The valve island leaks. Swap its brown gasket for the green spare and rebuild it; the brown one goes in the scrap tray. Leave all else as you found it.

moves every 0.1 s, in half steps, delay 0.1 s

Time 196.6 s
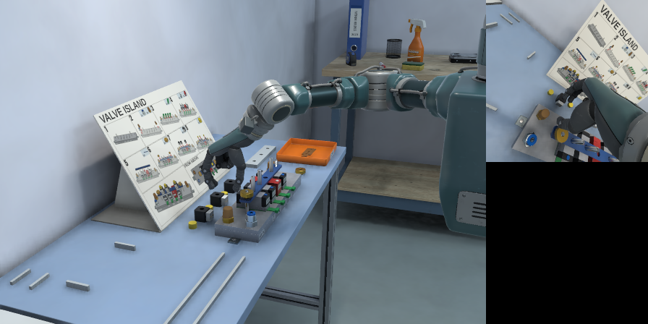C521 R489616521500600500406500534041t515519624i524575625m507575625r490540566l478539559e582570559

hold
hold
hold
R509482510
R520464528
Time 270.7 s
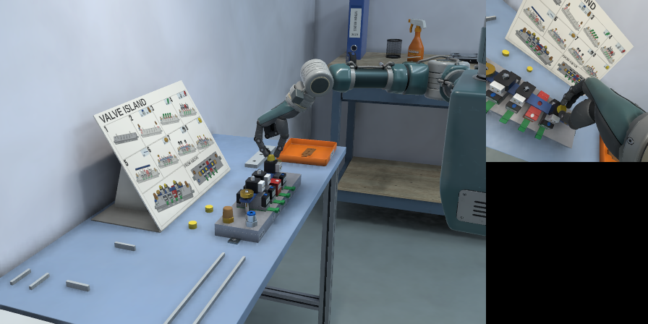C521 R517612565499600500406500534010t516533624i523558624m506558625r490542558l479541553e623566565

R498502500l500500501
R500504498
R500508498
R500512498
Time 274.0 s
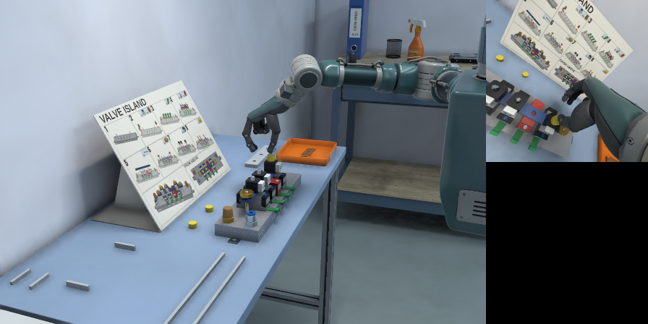C521 R510611567500600500406500534028t515525624i523569625m507569625r490541566l479539560e616567565

R501514498
R501516498
R501522498
R504524499
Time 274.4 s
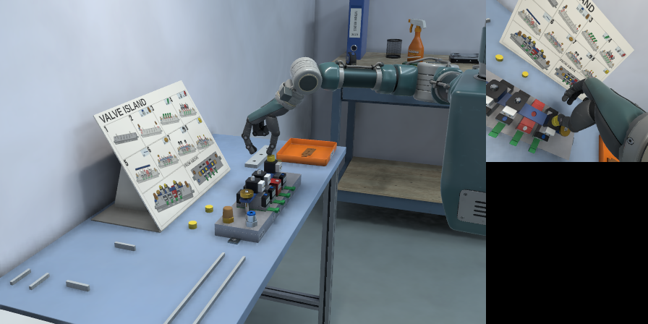C521 R510612567499600500406499534028t515526624i523569625m507569625r490541566l479539560e616567565

hold
R502518500t499498501
R502508500
R501500498
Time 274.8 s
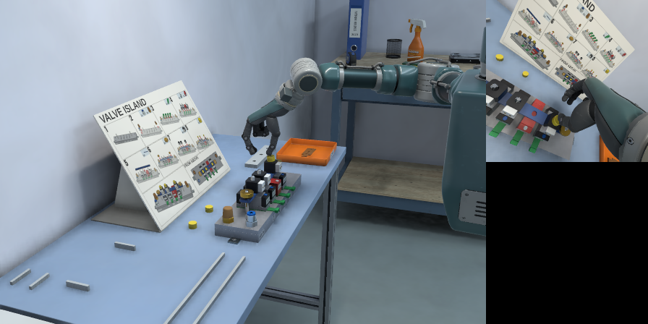C521 R510612567500600500406500534027t515526624i523569625m507569625r490541566l479539560e616567565

R503492495t499497501
R513486493
R528486487
R533492485t500501500
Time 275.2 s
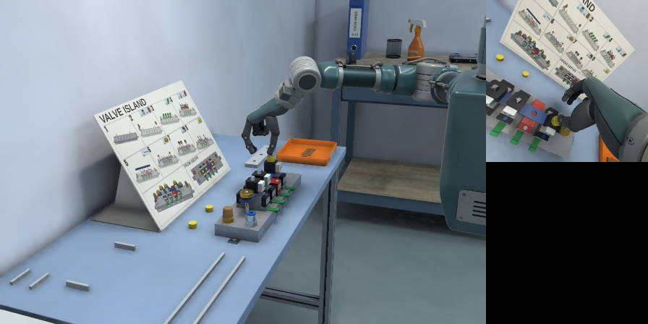C521 R513610567500600500406500534030t515523625i523569625m507569625r490541566l479539560e619566565

R528502487
R518510491
R509518494
R503518497t500506499i500496500m500495500
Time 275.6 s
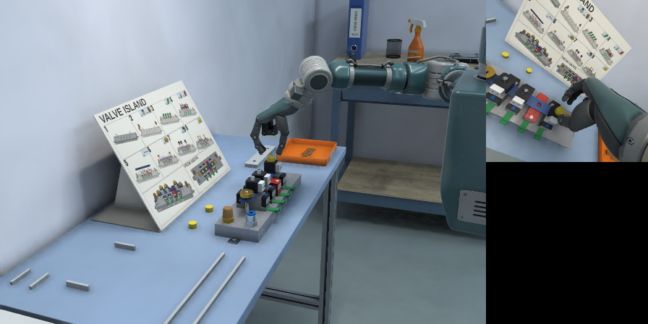C521 R517611565500600500406500534029t515524625i523569625m507569625r490541566l479539560e623566565

R501518496
R499512496i500496500
Rt500503500i500499500
Rt501507499i500498500m500497499r500500498l500501498
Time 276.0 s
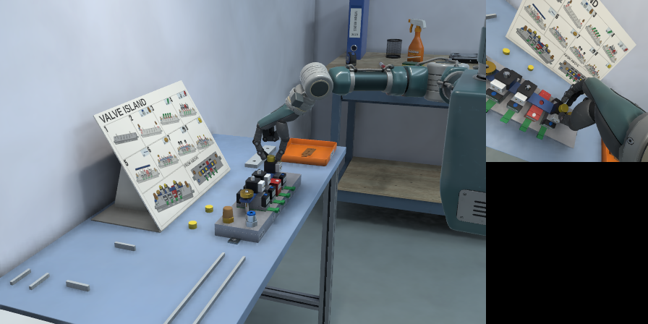C521 R517615565500600500406500534019t515530624i523565625m507564625r490541566l479539560e623567565

Rt500502500i500496500m500497500r500499500l500501500
R501498498t500498500m500495500l500500501
Ri500496500m500501500
Ri500495500m500501500
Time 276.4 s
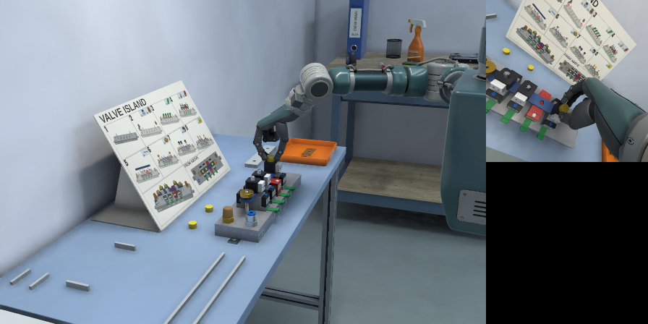C521 R517615565500600500406500534016t515530624i523561625m507561626r490540566l479539560e623567565

Ri500495500
Rt500502500i500499500m500499500
Rt501507499i499498499m500496499r500501498l500500498
Rt500505499i499499499m500497499r500500497
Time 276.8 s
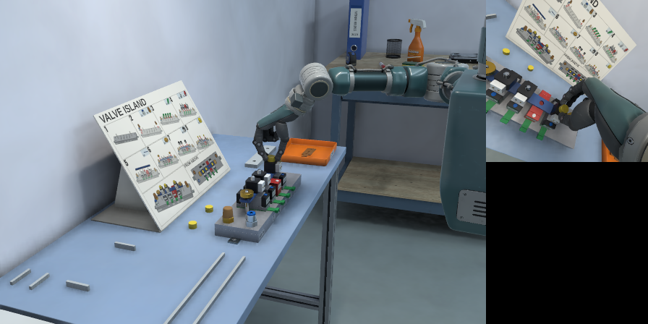C521 R517615565500600500406500534016t515530624i524559626m507562625r490540566l479539560e623567565

Rt500505499i499497499m500497499r500500497l501500497
R501498498t500505499i500496499m500497499r500500497
R501496498t500507499i500495499m499496499r500500497l501501497
R501494498t500507498i499495498r500500497
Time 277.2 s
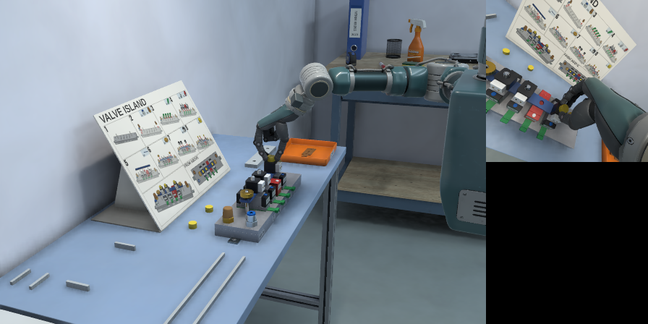C521 R517615565500600500406500534013t515531624i524559626m507560625r490540562l479539556e623567565

R501492498r500500497l500500498
Rl500500498
hold
Rr500501498l500501498
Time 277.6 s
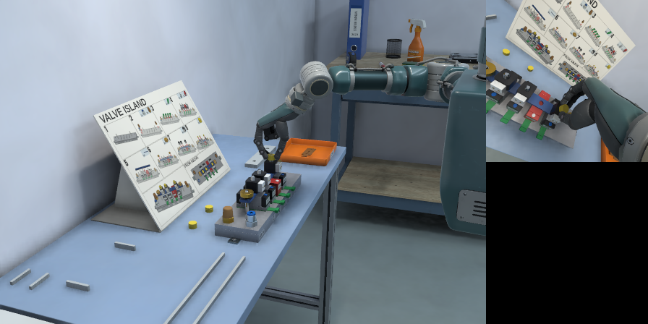C521 R517614565500600500406500534013t515531624i523559625m506560625r490540559l479540554e623567565

Rt500507498
Rt500508498m500496498l500501498
Rr499501499
R501496498l500501499
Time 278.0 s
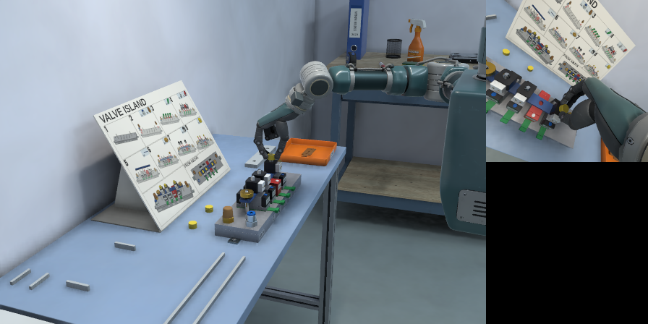C521 R517614565500600500406500534013t515531624i523559625m506560625r490541557l478541551e623567565

R501488498r500501499
R501480498r500502499
R501482496
R499492496t500507498i500497499
